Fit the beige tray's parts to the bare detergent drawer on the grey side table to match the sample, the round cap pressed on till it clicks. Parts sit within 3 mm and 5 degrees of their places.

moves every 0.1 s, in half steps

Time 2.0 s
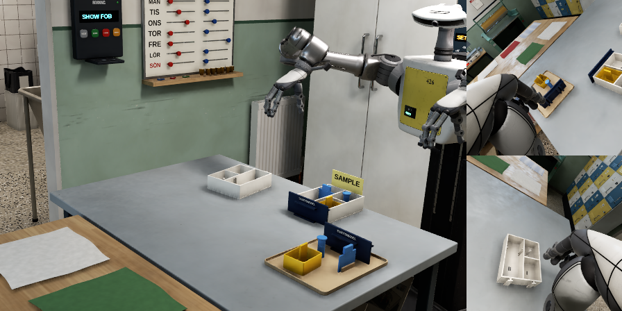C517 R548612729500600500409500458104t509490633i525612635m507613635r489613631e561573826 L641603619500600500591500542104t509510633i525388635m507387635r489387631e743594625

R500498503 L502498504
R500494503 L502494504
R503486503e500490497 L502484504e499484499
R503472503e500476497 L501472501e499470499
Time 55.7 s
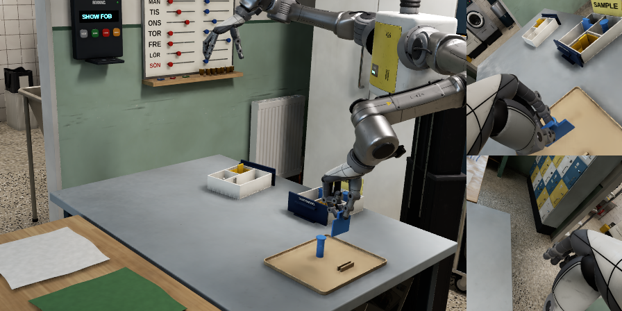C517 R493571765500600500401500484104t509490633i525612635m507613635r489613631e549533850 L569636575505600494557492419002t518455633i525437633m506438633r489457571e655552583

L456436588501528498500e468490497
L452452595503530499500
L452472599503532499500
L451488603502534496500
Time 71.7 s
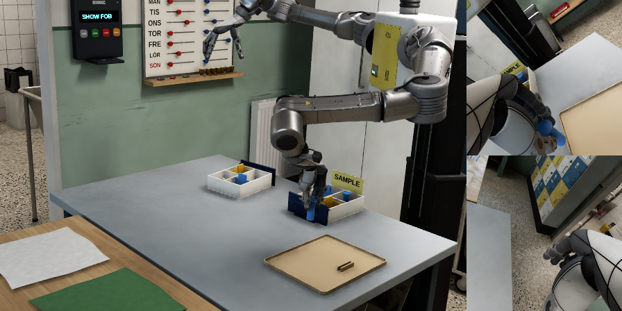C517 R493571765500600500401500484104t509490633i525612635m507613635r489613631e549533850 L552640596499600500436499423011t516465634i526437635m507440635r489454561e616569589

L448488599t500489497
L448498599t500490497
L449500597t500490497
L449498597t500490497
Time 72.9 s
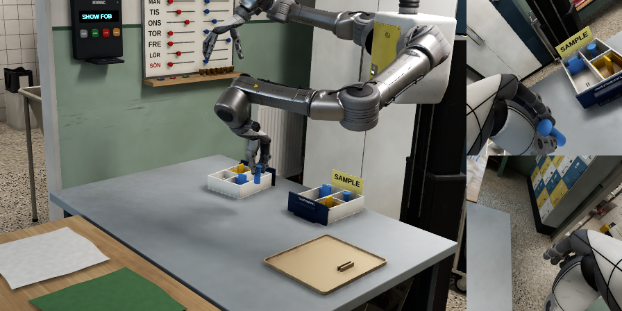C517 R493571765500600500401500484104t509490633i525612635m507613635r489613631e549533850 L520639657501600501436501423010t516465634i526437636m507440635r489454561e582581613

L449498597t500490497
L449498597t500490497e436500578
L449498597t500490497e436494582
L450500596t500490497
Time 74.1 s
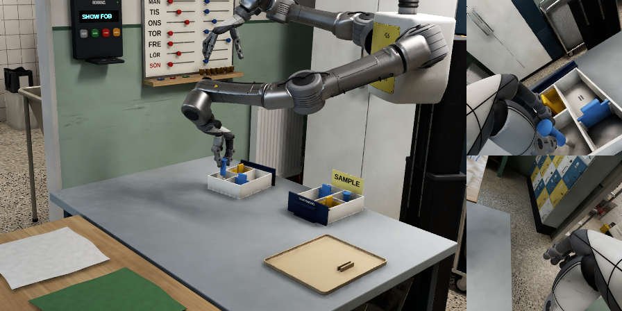C517 R493571766500600500401500484104t509490633i525612635m507613635r489613631e549533850 L495650703502600501436502423010t516465634i526437636m507440635r489454561e556582662

Lt500490497i498507497
Lt501490497m500503499
L504498500t501490497
Lt501490497
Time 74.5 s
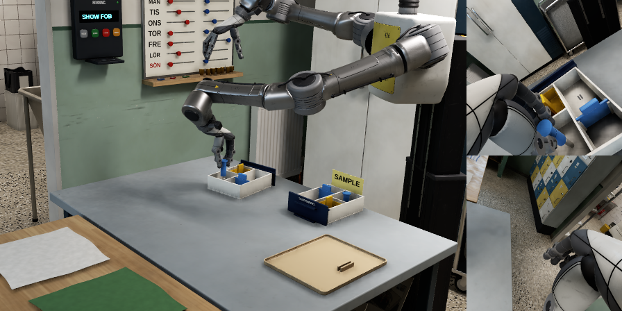C517 R493571765500600500401500484104t509490633i525612635m507613635r489613631e549533850 L495651703502600501436502423011t516465634i526437635m507440635r489454561e556582662

Lt500490497
L508498497t500490497
L511502496497500501500t500490497
L508506497t500490497
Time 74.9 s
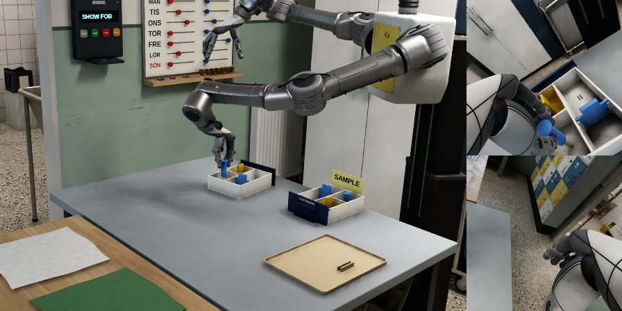C517 R493571766500600500401500484104t509490633i525612635m507613635r489613631e549533850 L495651703502600501436501423011t516465634i526437635m507440635r489454561e557583661

L505508498t500490497
L504508500t500490497
L505508498t500490497
L505508498t500490497
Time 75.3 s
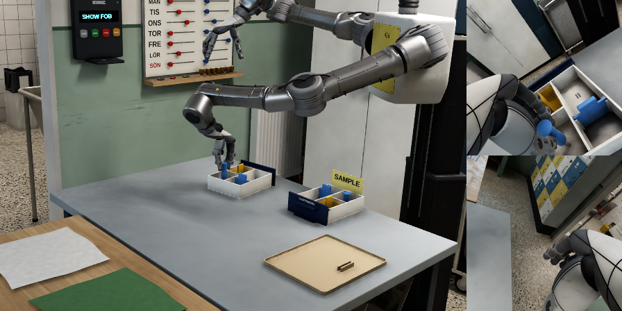C517 R493571766500600500401500484104t509490633i525612635m507613635r489613631e549533850 L495653703502600500436501423011t516465634i526437635m507440635r489454561e557583662

L505510498t500490497
L505510498t500490497i499507498
L505508498t500490497
L505508498t500490498
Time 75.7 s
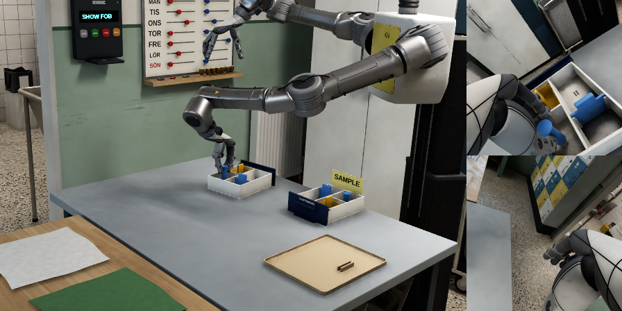C517 R493571766500600500401500484104t509490633i525612635m507613635r489613631e549533850 L496656703502600500436501423011t516465634i526437635m507440635r489454561e557584664

L505508498t500490497
L505510498t500490497
L504508500t500490497
L504508500t500490497
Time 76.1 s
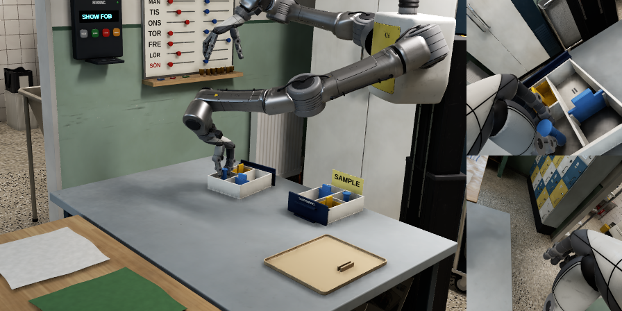C517 R493571766500600500401500484104t509490633i525612635m507613635r489613631e549533850 L495658703502600500436501423010t516465634i526437635m507440635r489454561e557584666

L505508498t500490497
L505508498t500492498
L505508498t500494499i499506498m500502499
Lt500494499
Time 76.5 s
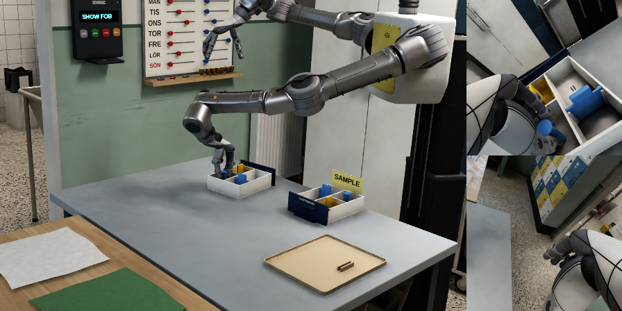C517 R493571766500600500401500484104t509490633i525612635m507613635r489613631e549533850 L495661703502600500436501423011t516466634i526437635m507440635r489454561e556584669

Lt500493498
L508500497t500492498
Lt501490498i498506498m499503499
Lt501489497i498507498
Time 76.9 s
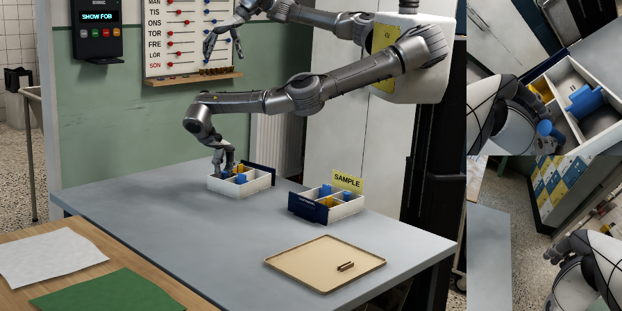C517 R493571766500600500401500484104t509490633i525612635m507613635r489613631e549533850 L495661703501600500436501423011t516466634i526437635m507440635r489454561e556584669

Lt501485496i498509497m500505498
L507506499t503473489i497516494m500511494r500500501
L507510499t505460480i495523490m499517490
L508514497t505460479i495523489m498517490
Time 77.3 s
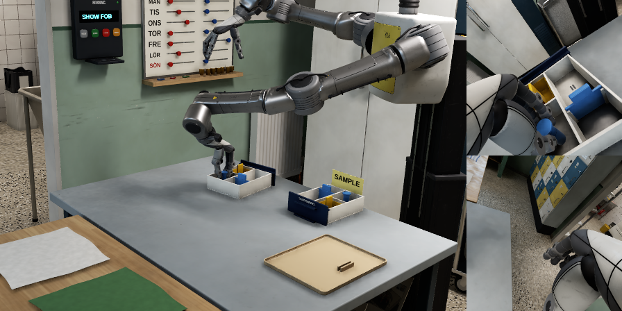C517 R493571766500600500401500484104t509490633i525612635m507613635r489613631e549533850 L495661703501600500436501423008t516463634i527438635m507441634r489454561e556584671

L508516497t505460480i493524489m498517491r500500499
L510518498t505461480i495526488
L511518496t505460479i497525489m497518490
L512520495t505460479i494523490
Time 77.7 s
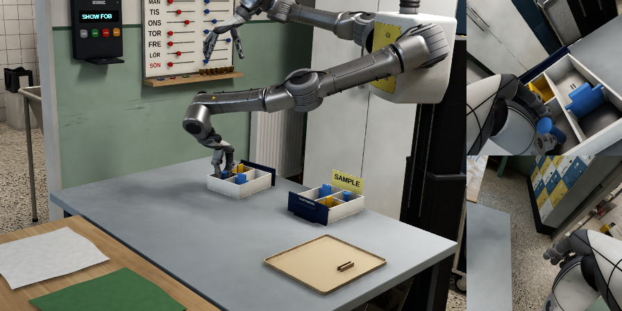C517 R493571766500600500401500484104t509490633i525612635m507613635r489613631e549533850 L495661703501600500436501423007t516463633i526437636m508442634r489454560e555583675

L511520496t505460479
Lt505460479
Lt505460479
Lt505460479
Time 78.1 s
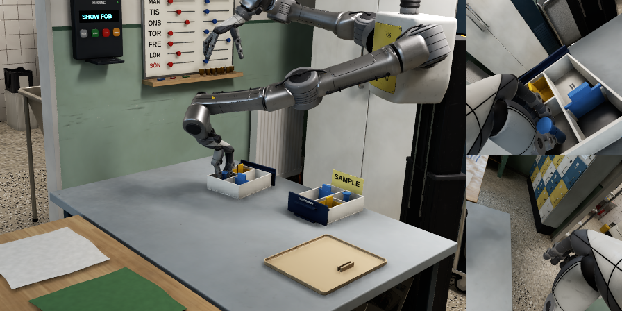C517 R493571766500600500401500484104t509490633i525612635m507613635r489613631e549533850 L495662703501600500436501424007t517462633i527436636m507442634r489454560e555582677

Lt505460479
L505498498500500500500t503469487i496518493m498514493
L508500497t501489497i499506498m499505498
L512502499500498500500t500501500i500501500m501498500
L514496498i499501500m502493503
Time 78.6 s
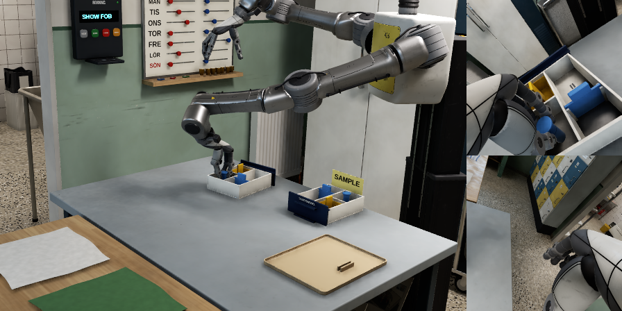C517 R492571766500600500401500484104t509490633i525612635m507613635r489613631e549533850 L494661703502600500436501423006t517462633i528434636m506447632r489454560e556584673

L514492498t500502500i499501500m501493503
L513490497i499501499m501494502
L508490497t499503500i499499499m501492502
L505490498t499507500i499495499m500487501r500501503
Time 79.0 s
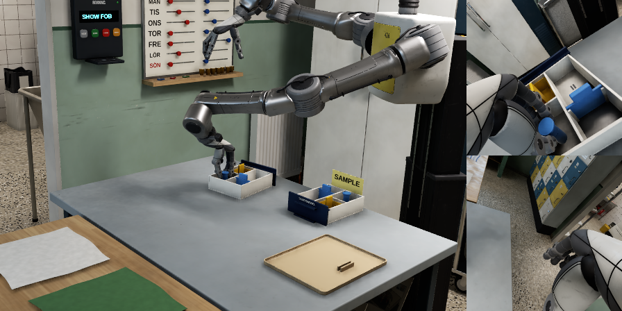C517 R493571766500600500401500484104t509490633i525612635m507613635r489613631e549533850 L495661702502600500436501423013t516465633i527433636m508440634r489454560e557585668

L506490501t498510501i499491499m500485501r500501506
L507486499t498511500i499490499m499487500r500501506
L508476497t498510500i499490499m500489500r500501506
L506452496t498510500i500491500m500490500r500501505
